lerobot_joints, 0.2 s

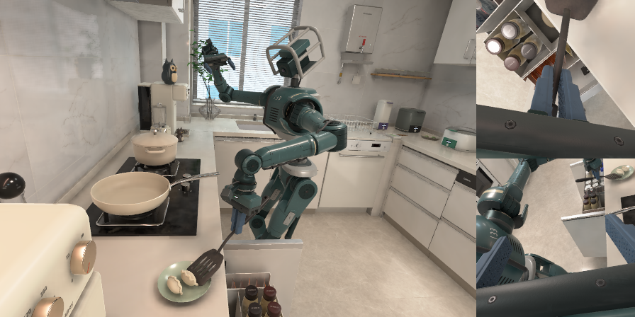R joints 87 28 -36 88 -48 89 -17, 386 -41 1384, -32 86 -40, 94 26 -20, 110. L joints 104 92 -115 77 -90 73 23, 359 648 958, 9 7 -99, 60 -80 0, 8. Torso joints 453. Camera 463 1301 1418, -13 -93 -34, -99 11 7
{"right_j1.pos": 87.3, "right_j2.pos": 27.7, "right_j3.pos": -36.4, "right_j4.pos": 87.8, "right_j5.pos": -48.1, "right_j6.pos": 89.2, "right_j7.pos": -17.3, "right_grip.pos": 100, "left_j1.pos": 104.0, "left_j2.pos": 91.6, "left_j3.pos": -115.4, "left_j4.pos": 77.0, "left_j5.pos": -90.5, "left_j6.pos": 72.9, "left_j7.pos": 22.7, "left_grip.pos": 8, "t1.pos": 453.2}

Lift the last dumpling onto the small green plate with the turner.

{"right_j1.pos": 87.3, "right_j2.pos": 27.8, "right_j3.pos": -36.4, "right_j4.pos": 87.8, "right_j5.pos": -48.0, "right_j6.pos": 89.2, "right_j7.pos": -17.3, "right_grip.pos": 100, "left_j1.pos": 105.3, "left_j2.pos": 89.9, "left_j3.pos": -112.8, "left_j4.pos": 74.3, "left_j5.pos": -89.1, "left_j6.pos": 80.7, "left_j7.pos": 21.0, "left_grip.pos": 0, "t1.pos": 453.2}
